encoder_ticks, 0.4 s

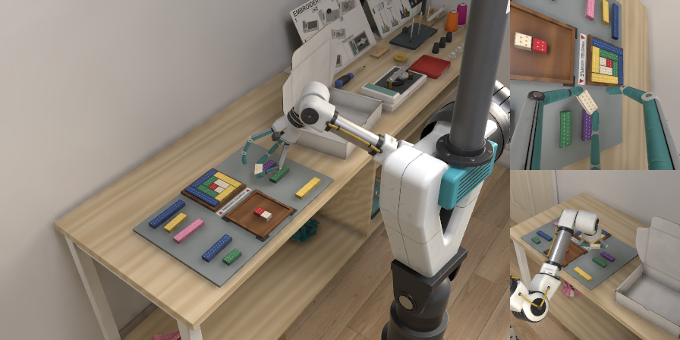R joints 26 24 -24 108 40 -81 49, 654 -121 75, 44 41 -80, 89 -34 31, 54, tips 0 -34 200, 28 16 199, -30 18 199. Torso joints 352. Base. Camera -324 711 1094, 59 -50 -63, -68 -73 -6
2340,2320,1774,3279,2509,1126,2610,54,0,-34,200,28,16,199,-30,18,199,352,0,0,2048

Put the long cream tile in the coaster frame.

2378,2381,1739,3280,2789,1057,2287,52,0,-33,199,27,16,199,-29,15,199,352,0,0,2048
